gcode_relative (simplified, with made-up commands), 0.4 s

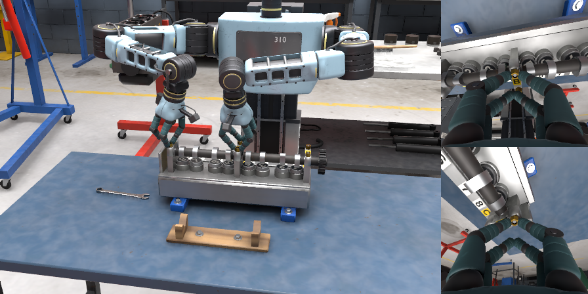R 365 -261 989, -13 -26 -96, 91 -41 -1, 8, tips 18 -12 130, 19 12 131, -19 6 128, -19 -7 128. L 355 -51 988, -29 5 -96, -16 -99 0, 8, tips 19 13 130, 19 -12 131, -19 -7 128, -19 5 128. Base. Camera 1542 127 1516, -89 -17 -41, -19 98 -1

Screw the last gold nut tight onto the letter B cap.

T1 G91 G1 X-6.2 Y11.1 Z-0.3 A0.0 B0.1 C-46.6 S0.0
T2 G91 G1 X9.4 Y9.1 Z-0.2 A-0.2 B0.1 C-46.6 S0.0
